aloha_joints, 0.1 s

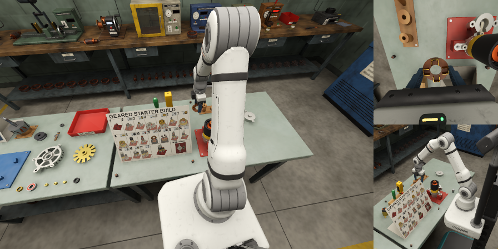R joints 10 29 111 0 40 82, 550 -88 178, 1 0 -100, -100 4 -1, 63. Torso joints 559. Base. Head -15 53. Camera -5 131 782, 58 -15 -80, -26 -97 0
[0.178, 0.510, 1.930, 0.002, 0.693, 1.433, 0.57, 0.559, 0.000, 0.000, 0.000, -0.261, 0.926]

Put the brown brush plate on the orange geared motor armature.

[0.222, 0.354, 2.065, 0.003, 0.719, 1.409, 0.48, 0.559, 0.000, 0.000, 0.000, -0.259, 0.925]
